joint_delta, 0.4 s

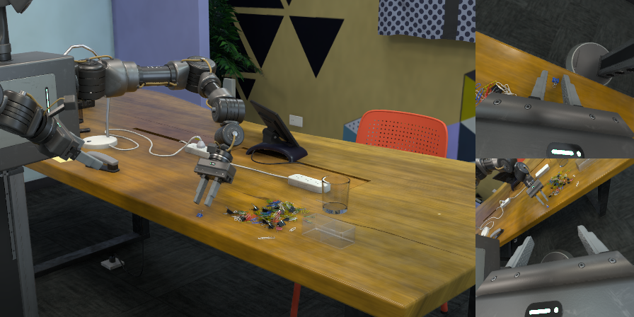R joints 80 38 -54 122 -65 13 -66, 452 -49 295, 1 81 -59, 92 -24 -30, 87. L joints 81 79 -101 110 -48 24 -142, 407 375 48, 6 -64 -77, -100 -9 0, 28. Torso joints 670. Camera 1630 -936 706, -61 74 -29, 77 64 -1

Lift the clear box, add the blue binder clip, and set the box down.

R468386446487517377465447 L500511539477547456642562
